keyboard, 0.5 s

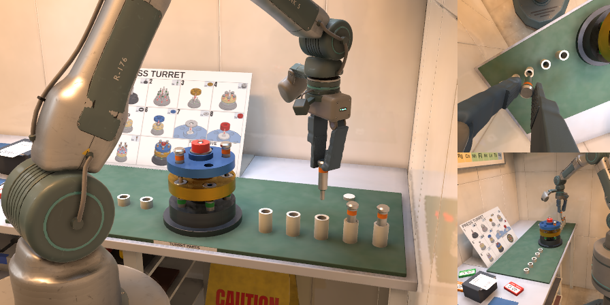R 181 380 1003, 0 100 1, -49 -1 87, 24. Base. Camera 556, 0 34 94, 100 1 0

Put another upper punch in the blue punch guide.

> a61 r91 w34 q15 j1 x9
